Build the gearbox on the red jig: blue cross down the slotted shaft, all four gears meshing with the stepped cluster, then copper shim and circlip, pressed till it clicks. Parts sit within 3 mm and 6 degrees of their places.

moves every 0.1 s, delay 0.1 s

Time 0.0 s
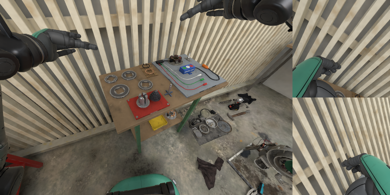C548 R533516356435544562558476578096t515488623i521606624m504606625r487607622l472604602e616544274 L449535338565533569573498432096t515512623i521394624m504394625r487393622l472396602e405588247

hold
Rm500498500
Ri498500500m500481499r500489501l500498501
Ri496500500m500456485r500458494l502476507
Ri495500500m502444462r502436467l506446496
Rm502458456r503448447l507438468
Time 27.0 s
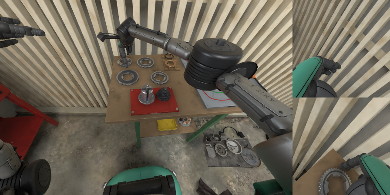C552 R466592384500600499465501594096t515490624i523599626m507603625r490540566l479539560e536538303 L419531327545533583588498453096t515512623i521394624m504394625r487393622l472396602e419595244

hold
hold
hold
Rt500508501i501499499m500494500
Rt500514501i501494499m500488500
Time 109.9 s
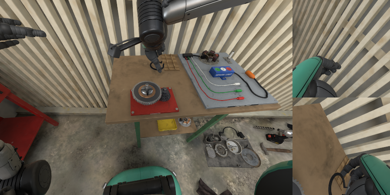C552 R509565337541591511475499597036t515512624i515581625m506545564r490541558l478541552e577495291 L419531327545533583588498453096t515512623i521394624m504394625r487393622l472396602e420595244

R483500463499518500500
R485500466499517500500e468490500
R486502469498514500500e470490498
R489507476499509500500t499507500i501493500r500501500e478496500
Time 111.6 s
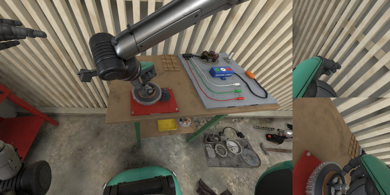C552 R500576316542591497506500600036t514512625i515581626m506545564r490542558l478541552e556494294 L419531327545533583588498453096t515512623i521394624m504394625r487393622l472396602e420595243

hold
hold
hold
Rt501504500i501497500
Rt500501500i500501500
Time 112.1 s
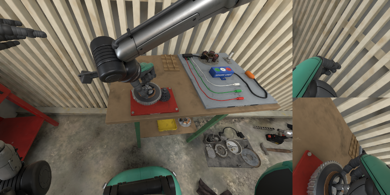C552 R500577316542591498506500600036t514512624i515580625m506545564r490542558l478541552e556494295 L419531327545533583588498453096t515512623i521394624m504394625r487393622l472396602e420595244

Rt500499500
Rt500498500i500502500
Rt500497500i500502500
Rt500497500i500504500
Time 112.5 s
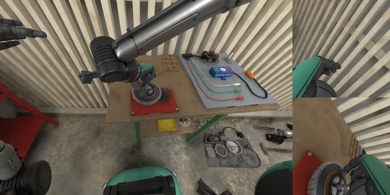C552 R500577316542591498506500600038t514510624i514581625m506545564r490542558l478541552e556494295 L419531327545533583588498453096t515512623i521394624m504394625r487393622l472396602e420595244

Rt501496500i501505500
Rt501496500i501506500
Ri501505500
hold
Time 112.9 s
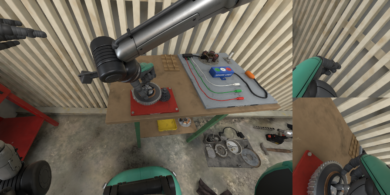C552 R500577316542591498506500600043t514507624i514585625m506545564r490542558l478541552e556494295 L419531327545533583588498453096t515512623i521394624m504394625r487393622l472396602e420595244

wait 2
R501499500
R501495500
R501492500500498502500t500501500
R501492499500496507500t500502500i500499500m500499504r500498503l501498502
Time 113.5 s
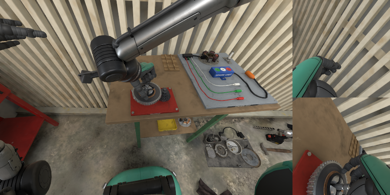C552 R501576316542591497506500600046t514505624i515588625m506545564r490542558l478541552e556494294 L419531327545533583588498453096t515512623i521394624m504394625r487393622l472396602e420595243

R502494498500494511500i500498500m500499507r500497504l501498503
R503496499500493513500t501501500m500499507r500499506l501498503e532500494
R503497499500492514500m500500506r500500505l500500505e534502493
R503497499499492514500
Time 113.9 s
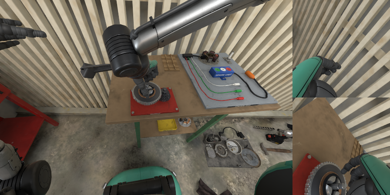C552 R501574316529596500498501600043t514507624i515587625m507544570r490540562l479539555e567493293 L419531327545533583588498453096t515512623i521394624m504394625r487393622l472396602e420595244

R502497499499493513500r500500502
R502499499500495510500m500500501r500500501
R501499499500497506500r500500501l500500501
hold
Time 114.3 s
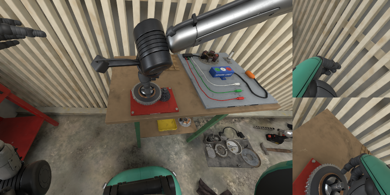C552 R501573316511599501487500599043t515507624i515586625m506544574r490540565l479539559e580496290 L419531327545533583588498453096t515512623i521394624m504394625r487393622l472396602e420595244

hold
Rt500503500i500497500
R500501499t500509500i500491500
R500503499t500505500i500495500
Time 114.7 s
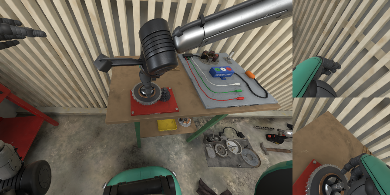C552 R501573316509600501486500599043t515507624i515586625m506544574r490540566l478539560e582497290 L419531327545533583588498453096t515512623i521394624m504394625r487393622l472396602e420595244

R499504499501500501500t501521498i502480498m500500498r500500498l501500498
R499505499t500502500i500497500m500500501r499500500l501500500
R500507500500500500500t500502500i500499500m500500501r500500501
R501507500r500500501l500500501
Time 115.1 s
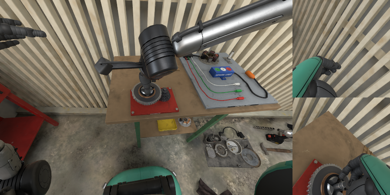C552 R500574315508600502486500599020t515522623i516570625m507544573r490540565l479539559e582497291 L419531327545533583588498453096t515512623i521394624m504394625r487393622l472396602e420595244

R501508500i499504501
R501511500i499505501
R501513500t500499501
R501516500i500506501e496502503
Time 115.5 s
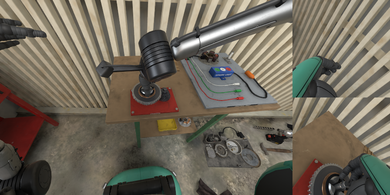C552 R500576316508600503486498599025t515518624i515572625m507544574r490540566l479539560e581498292 L419531327545533583588498453096t515512623i521394624m504394625r487393622l472396602e420595244

R501518500i500507502
R502521499i500508502
R502523500i501509502
Ri501510502
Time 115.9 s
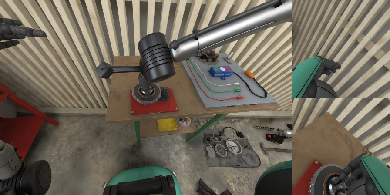C552 R500576316507600505486496599026t514517624i514572624m507544574r490540566l479539560e580497292 L419531327545533583588498453096t515512623i521394624m504394625r487393622l472396602e420595245

R500502504499500500500t501501500
Rt502502500i502511502 L499502505
Ri501507501
Ri500496500
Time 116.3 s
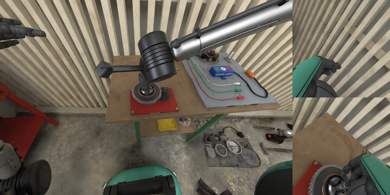C552 R500575316507600505486496599032t514515624i515581626m507544575r490540566l479539560e581497291 L419531327545533583588498453096t515512623i521394624m504394625r487393622l472396602e420595244

Rt502505500i499493499
Rt502505500
R500502501
R500501501t502506500i501495500m500500499
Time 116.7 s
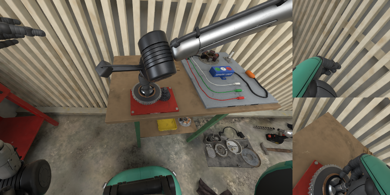C552 R500575316507600504486497599028t514517624i515576625m507544575r490540566l479539560e581497291 L419531327545533583588498453096t515512623i521394624m504394625r487393622l472396602e419595244

R501499500500500499500t502513498i502487498m500500497r500500498l500500498
R502496499499500499500t501501500i500501500m500500499r500500499l500499500
R502494498m500500501r500500501
R502493499499500499500l500500501
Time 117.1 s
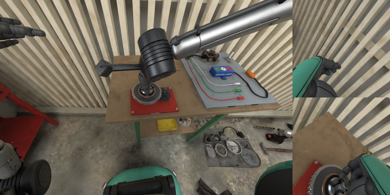C552 R500575316508600503486498599021t515521624i516571625m507544572r490540565l479539559e581497291 L419531327545533583588498453096t515512623i521394624m504394625r487393622l472396602e420595244

R501496499r500500501
hold
hold
R500495500500499500500t500499500i500501500
